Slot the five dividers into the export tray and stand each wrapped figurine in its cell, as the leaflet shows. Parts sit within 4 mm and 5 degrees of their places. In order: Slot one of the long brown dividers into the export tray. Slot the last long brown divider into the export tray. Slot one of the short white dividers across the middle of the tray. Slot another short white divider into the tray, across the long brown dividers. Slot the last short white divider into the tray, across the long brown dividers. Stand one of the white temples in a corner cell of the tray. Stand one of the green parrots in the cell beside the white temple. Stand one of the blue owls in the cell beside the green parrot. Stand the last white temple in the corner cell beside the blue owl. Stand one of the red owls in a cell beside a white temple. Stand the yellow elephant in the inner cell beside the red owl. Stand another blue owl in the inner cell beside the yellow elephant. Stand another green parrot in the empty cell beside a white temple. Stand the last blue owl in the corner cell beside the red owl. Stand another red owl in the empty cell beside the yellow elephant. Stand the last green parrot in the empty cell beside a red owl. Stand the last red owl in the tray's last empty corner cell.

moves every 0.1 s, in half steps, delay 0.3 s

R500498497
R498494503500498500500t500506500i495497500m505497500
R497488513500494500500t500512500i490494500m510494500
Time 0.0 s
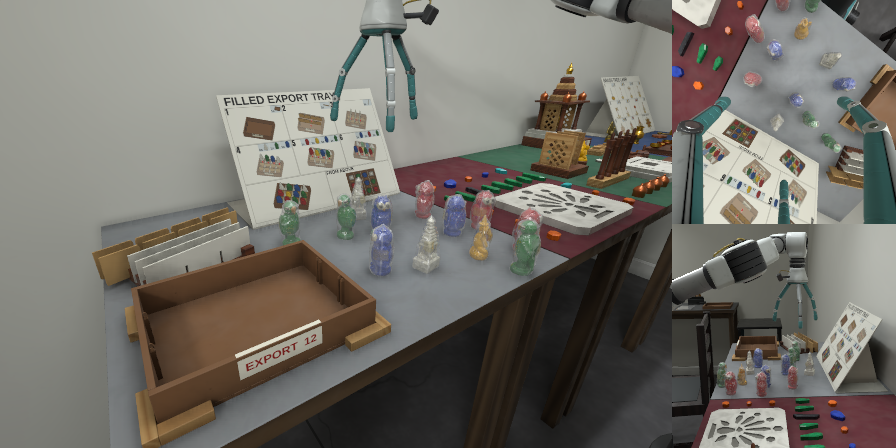C525 R525526429500600500419500442175t500404700i583548700m417548700e615468435

R492476532499476502500t500512500i490494500m510494500
R489464555498450503500t500511500i491495500m509495500
R483452573495424506500t500511500i490495500m510495500
R481448585493408505500t500511500i491495500m509495500e463508488
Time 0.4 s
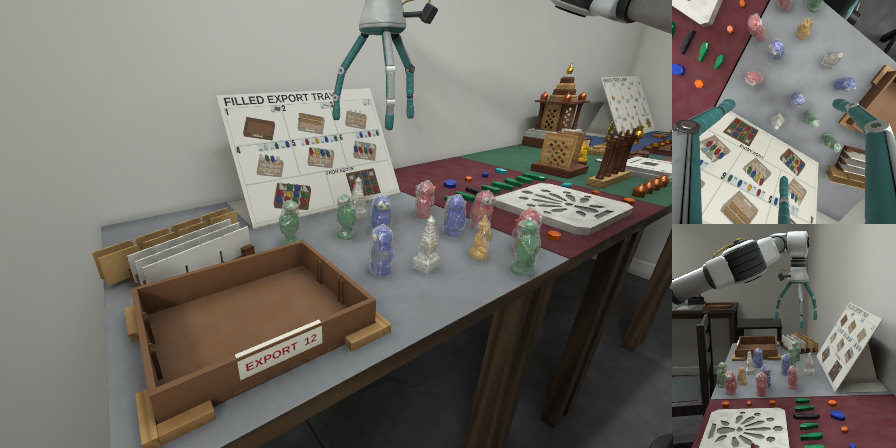C525 R524524431500600499421500438156t500416700i573542700m427542700e615468435

R482450580493412505500t500511500i491495500m509495500e459496480
R483456569495426503500t500511500i491494500m509494500e454480471
R488464550498448503500t500511500i491494500m509494500e462484474
R493474535499470502500t500511500i490494500m510494500e466486478
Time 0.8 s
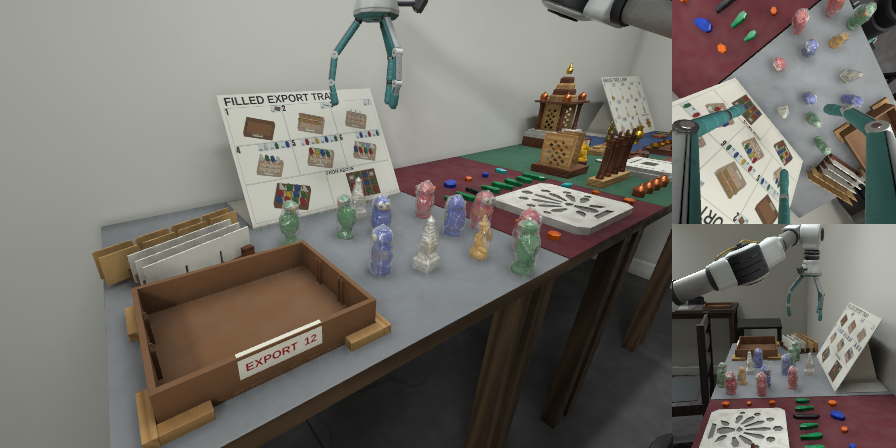C525 R521517442498600495451495413132t500428700i563537700m437537700e612470434

R495484519t500511500i490495500m510495500e477496487
R498490509t500511500i490495500m510495500
Rt500512500i490494500m510494500
Rt500512500i490494500m510494500
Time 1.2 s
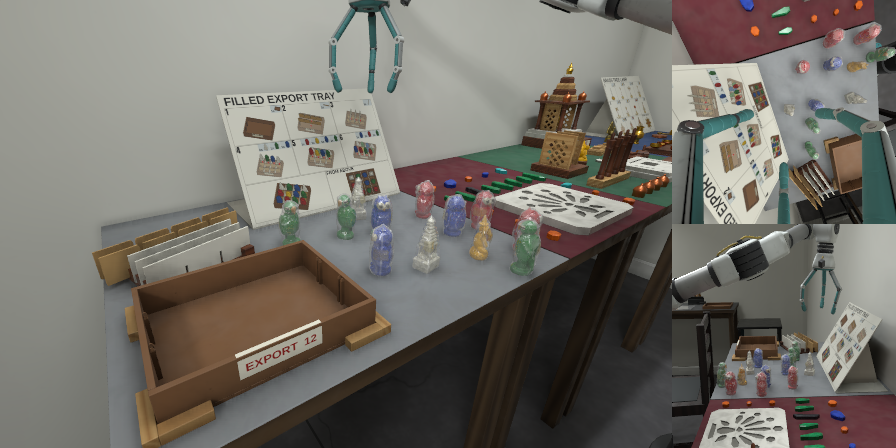C525 R520512451499600492478492403103t500443700i551529700m449529700e605467430

Rt500512500i490494500m510494500
Rt500512500i489494500m511494500
Rt500513500i489494500m511494500
Rt500513500i489494500m511494500
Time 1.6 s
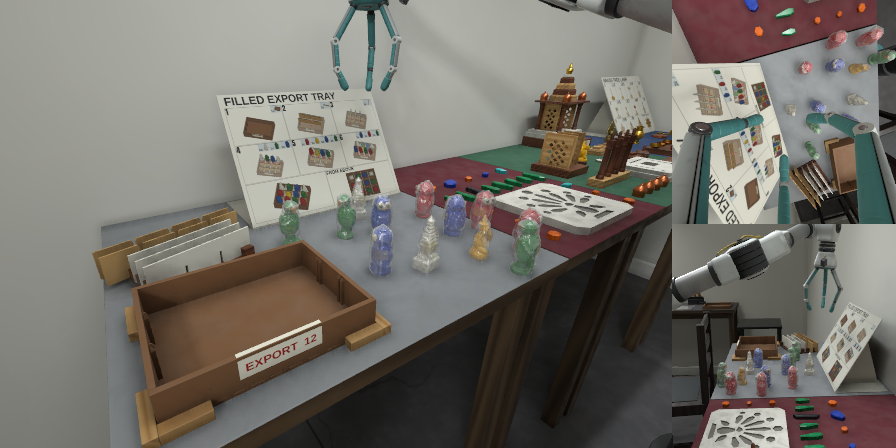C525 R519511452498600492479492403073t500459700i538522700m462522700e604466429

R499496494t500506500i489494500m511493500
R498496493t500506500i495497500m505497500
Ri495497500m505497500
R499496494t500506498i494496498m506497498
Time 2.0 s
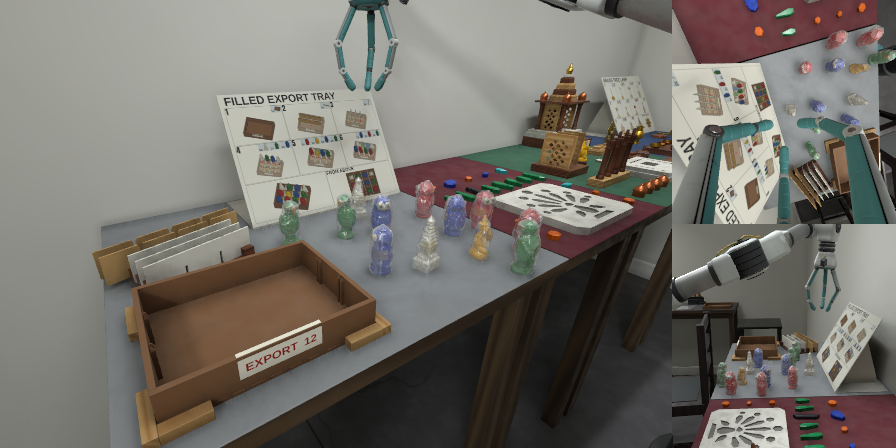C525 R519511452498600492479492403037t500477700i522513700m478513700e604466429

Rt500512496i485491495m515491495
Rt500499500i501500500m499500500
Ri505503502m495503502
R500500497
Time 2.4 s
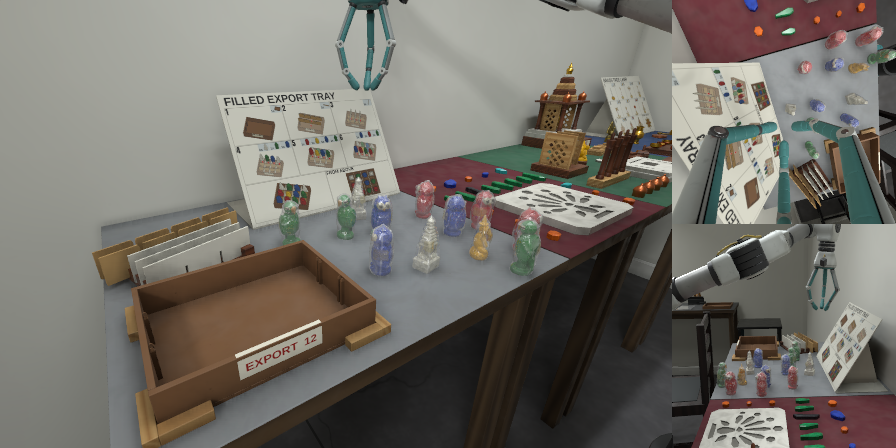C525 R519511452498600492479492403022t500483699i515509699m485509699e604466429

R500510497e490536513
R498528499e481574523
R498548499498500499500e478610534
R498566503e478620537
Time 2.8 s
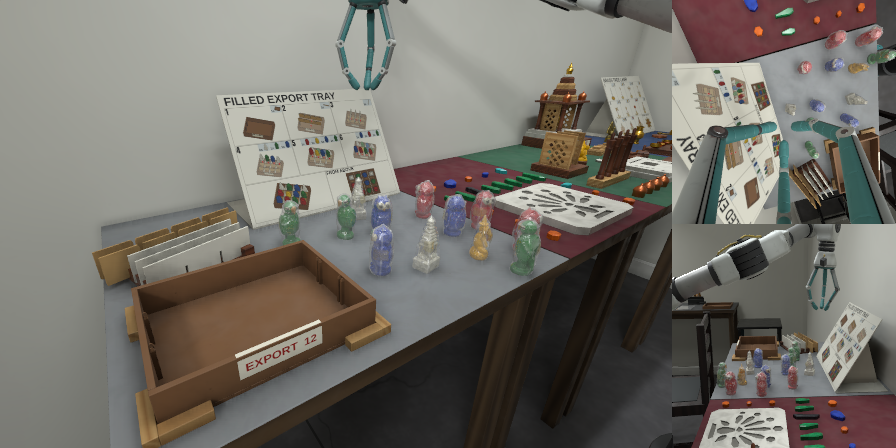C525 R519511452498600493479492402027t500480699i517510699m483510699e604467429

R497562500e485598532
R500554497e493576528
R501546496e497558526
R500548497e497556526
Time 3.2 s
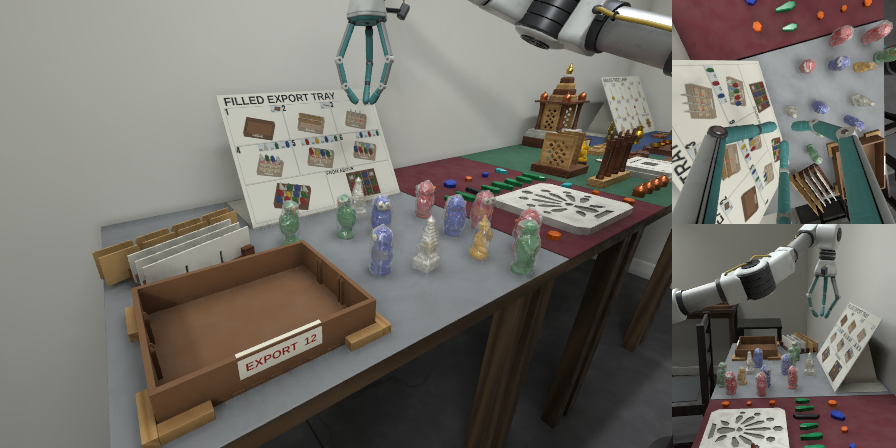C525 R519521452499600492479492403027t500480699i517510699m483510699e602485435

R500548497e497556526
R500544497e498552524
R501540496e498546524
R501540496e498548524
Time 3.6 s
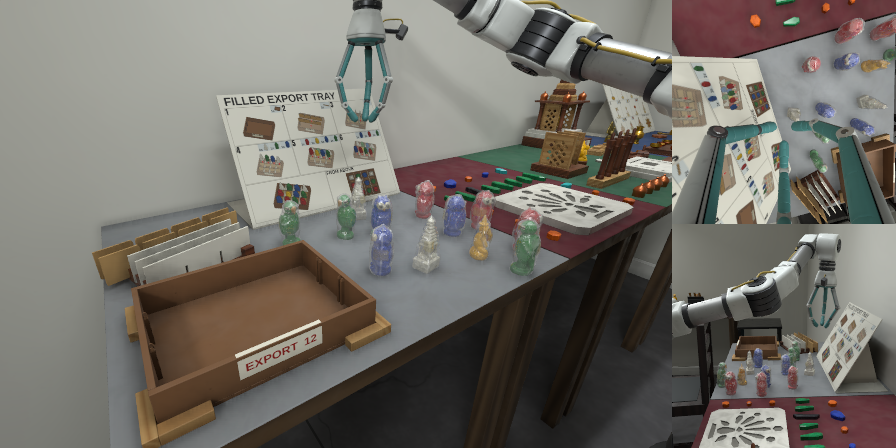C525 R519529452499600492479492403027t500480699i517510699m483510699e602492439

R501538496e498546524
R501538496e498546524
R502530494e498542524
R502520491e497538523
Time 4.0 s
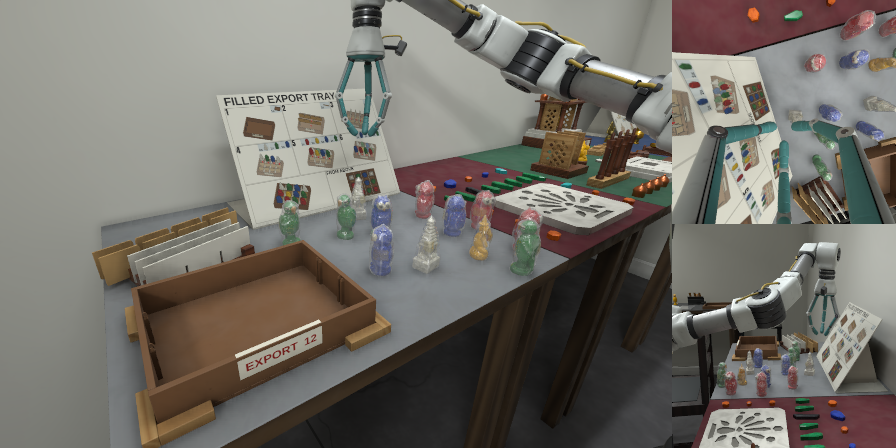C525 R519536452499600492479492403027t500480699i517510699m483510699e603500443

R503506493502500501500
hold
R502492494
R501496493
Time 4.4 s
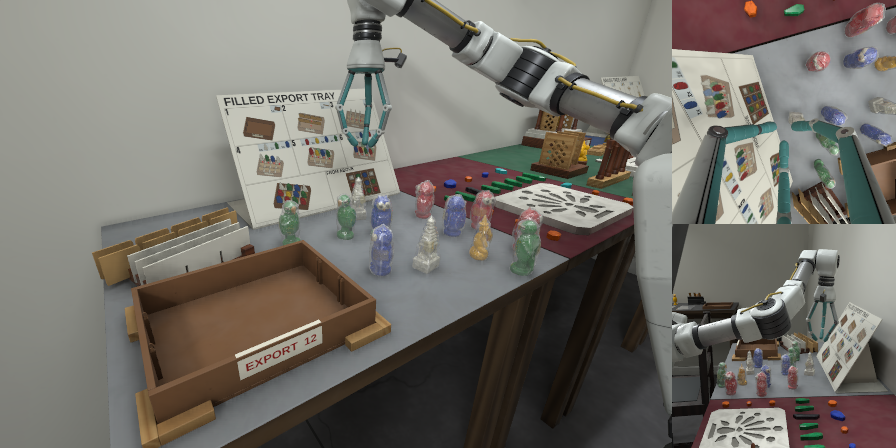C525 R519542452499600492479492403027t500480699i517510699m483510699e603507447

hold
hold
hold
B500504504
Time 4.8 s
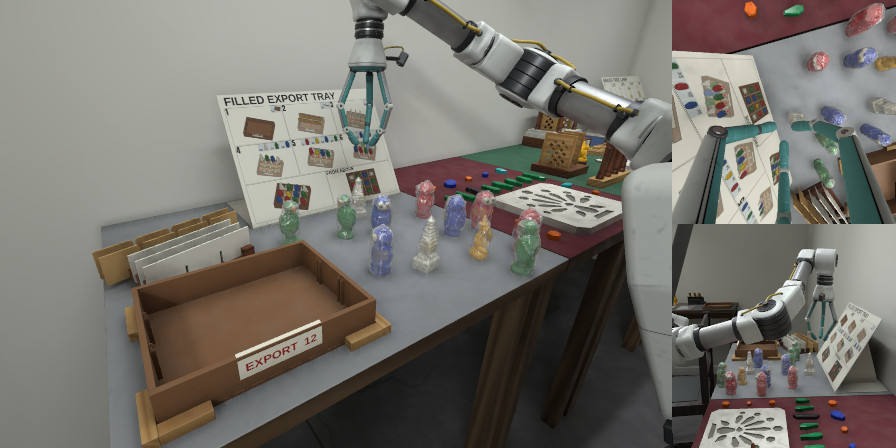C525 R519541452498600493479492402027t500480699i517510699m483510699e603508448

B499515514
R495500493501500498500 B499529527
B498543539
B497553549
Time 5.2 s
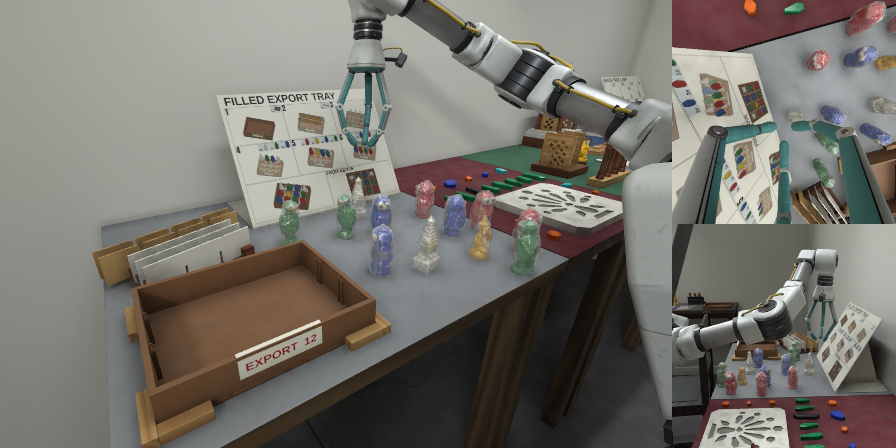C525 R518541451498600492480492402027t500480699i517510699m483510699e602508448

B496559556
R499496496 B495560558
B495558556
B496552551
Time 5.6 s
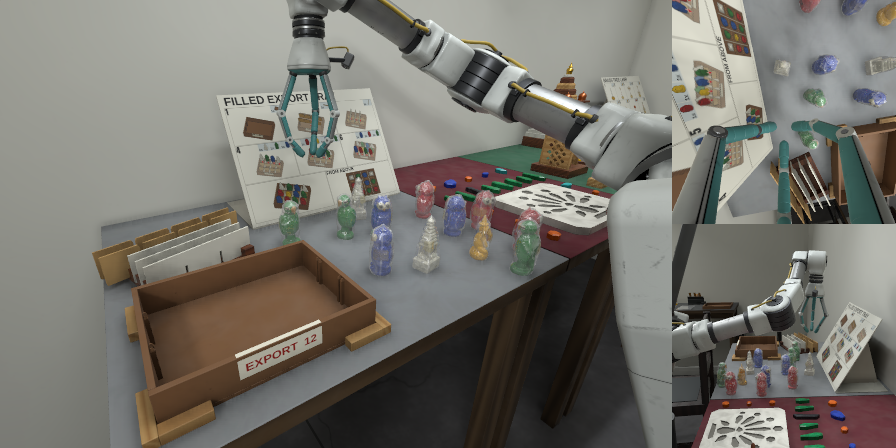C525 R480541419500600493495493400027t500480699i517510699m483510699e562508428

B497543543
B498531532
B499518519
R509498506
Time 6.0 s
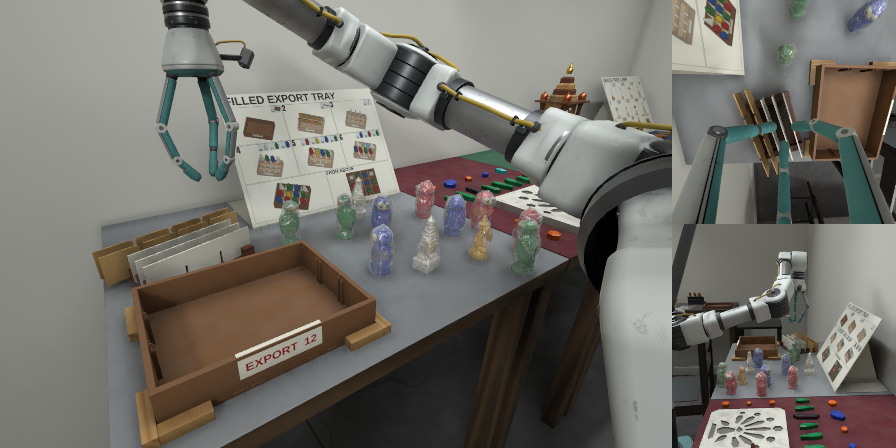C525 R450541385501600493509493401027t500480699i517510699m483510699e535508409

hold
hold
hold
hold
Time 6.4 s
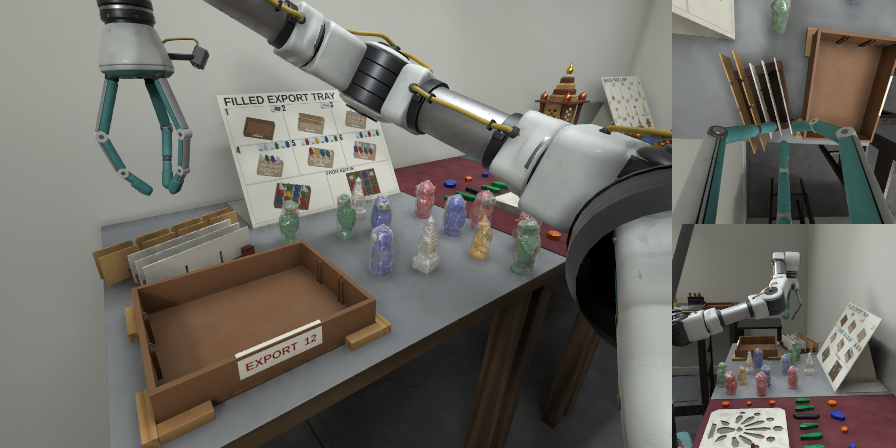C525 R441541373501600493513493401027t500480699i517510699m483510699e523508400

hold
hold
hold
hold
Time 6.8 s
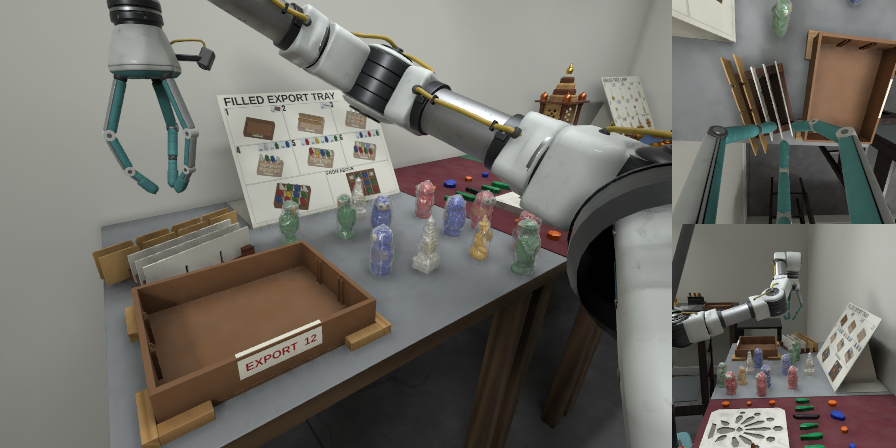C525 R442541374501600493513493401027t500480699i517510699m483510699e522508399

hold
R494504506500496500500e499498498
R485512518500488500500e499484494
R469526541496462498500e493472481
R453538562493434497500e477466463
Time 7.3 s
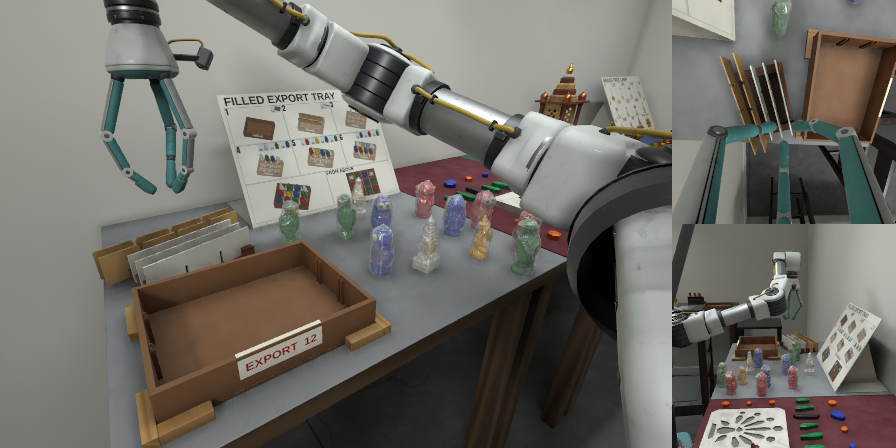C525 R442541374501600493513493401027t500480699i517510699m483510699e522508399

R443548575491410496500e455468438
R438552578492402498500e429490419
R448550568494414499500
R462550549497436499500
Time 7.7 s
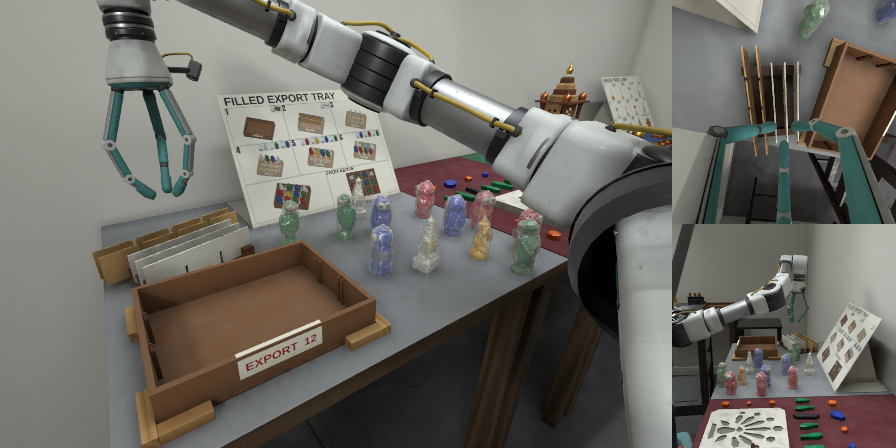C525 R436546381505599491537489408027t500480699i517510699m483510699e521504396

R479544527500462500500
R493534511
R499520503
hold
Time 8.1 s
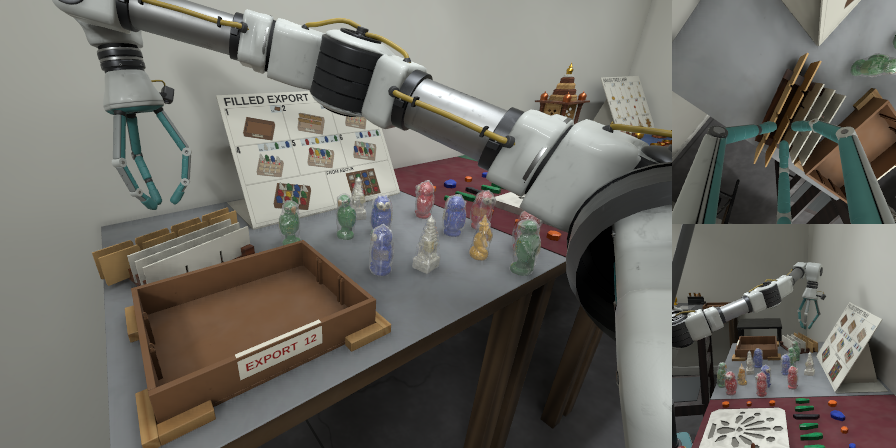C525 R428555392511599490573485434027t500480699i517510699m483510699e510504384

hold
hold
hold
hold
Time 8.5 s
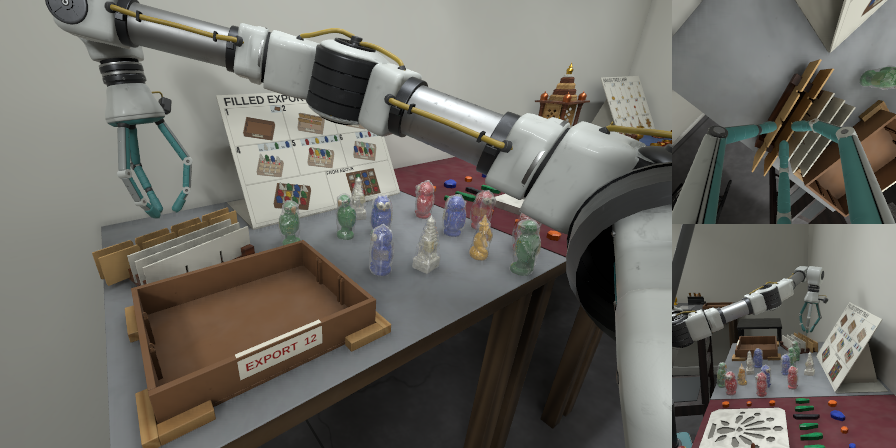C525 R427559394511599491577485438027t500480699i517510699m483510699e509507384

hold
R504498495
R503498493
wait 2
R505512497
R506526499
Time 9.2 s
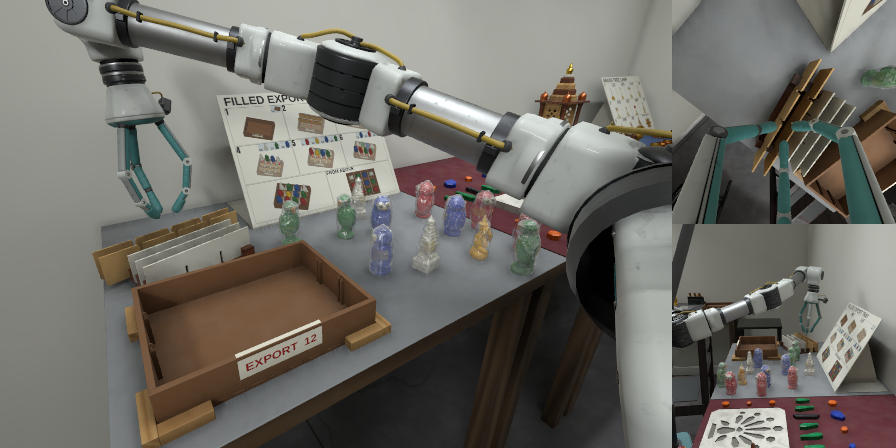C525 R427559394511599491577485437027t500480699i517510699m483510699e509507384

R507542500
R507550500
R505546497
R503536498e497516507
R502520496e494508499
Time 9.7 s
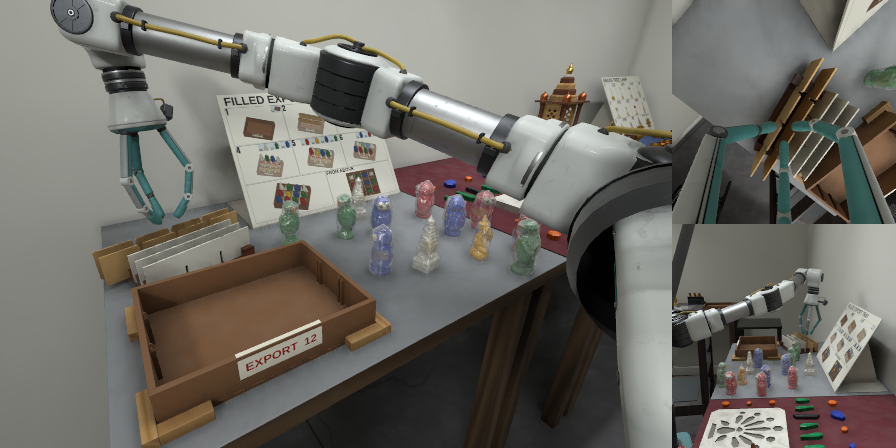C525 R428562394511599491577486437027t500480699i517510699m483510699e510509386

hold
R502500496500500500500
hold
hold
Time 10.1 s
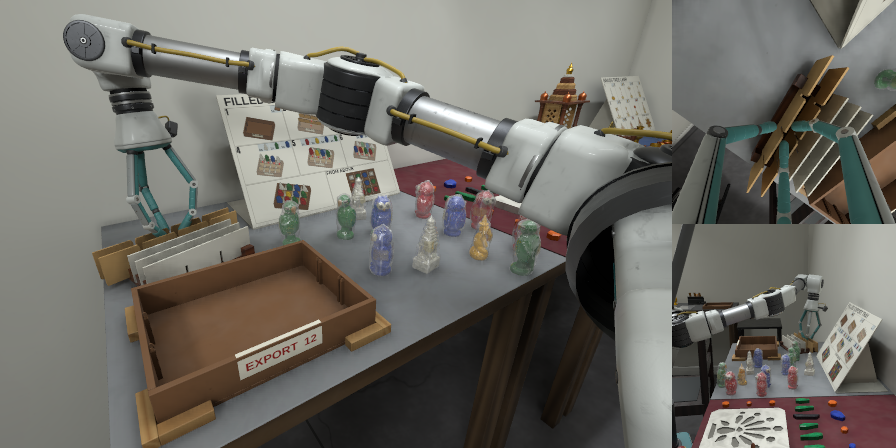C525 R428570394511599491577485437027t500480699i517510699m483510699e511512389

hold
R502498496t500509498i496498500m504498500
hold
Rt500509498
Rt500508499
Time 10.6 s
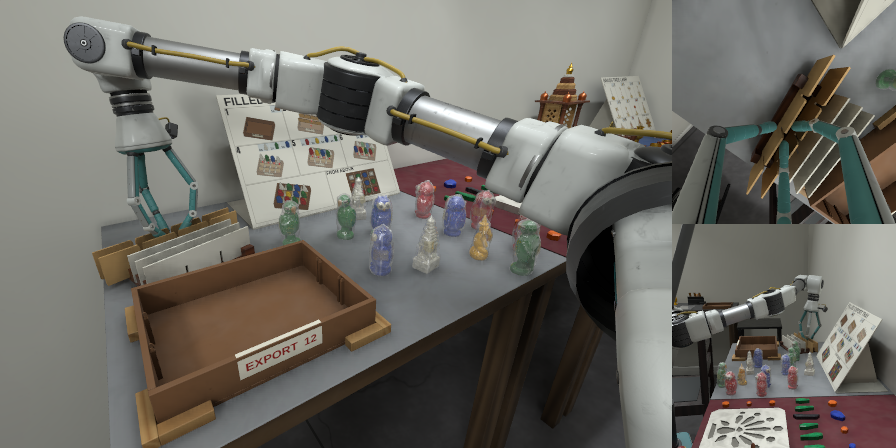C525 R428570394511599491577485437027t500481699i517510699m483510699e511512389

Rt500507499
Rt500507498
Rt500508498
Rt500508498
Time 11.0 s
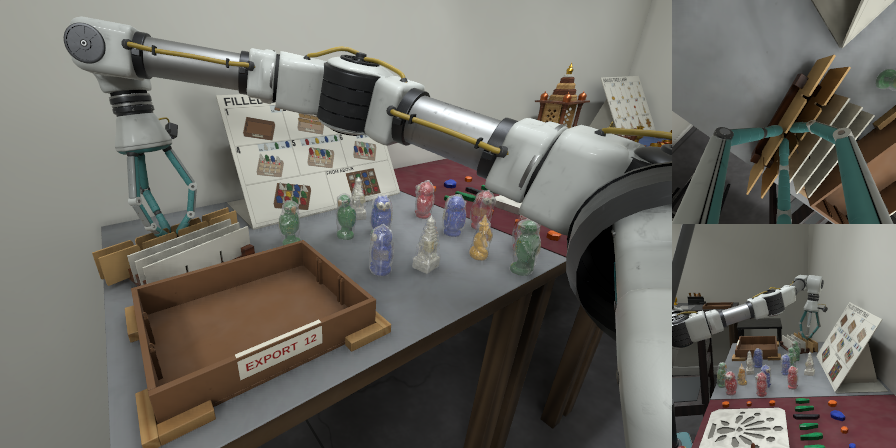C525 R428570394511599491577485437012t500493697i513508699m487508699e511512389

Ri500498500m500499500
Ri501497500m500497500
Ri501495500m500495500
Ri500494499m500494499
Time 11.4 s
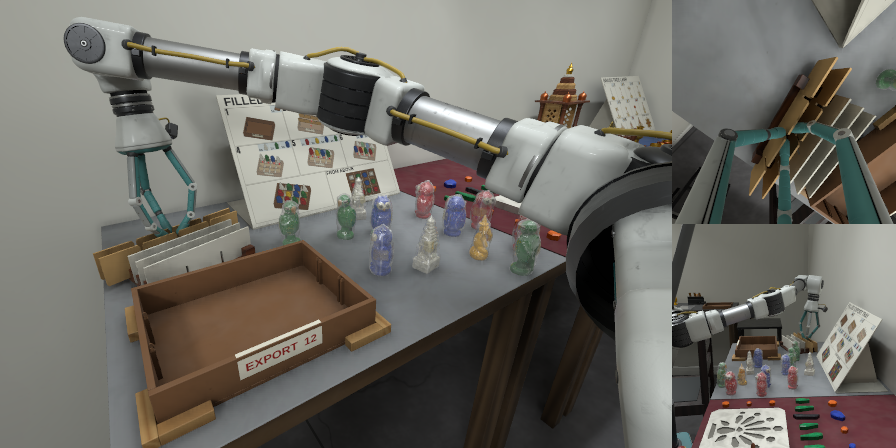C525 R428570394512599491577485437011t500497697i514509700m487509700e511512389

Ri500493499m500493499
Ri500492498m500492498
R502490496
R502476496
R502452496
R502428496
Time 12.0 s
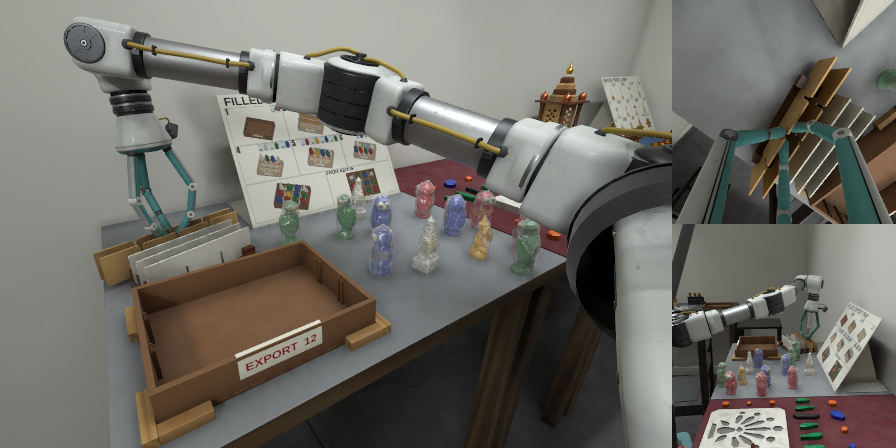C525 R428570394512599491577485437011t500496697i514507699m486507700e511512389

R506418491
R516424483
R535442465502504499500e525464513
R560464442501510497500e562456547
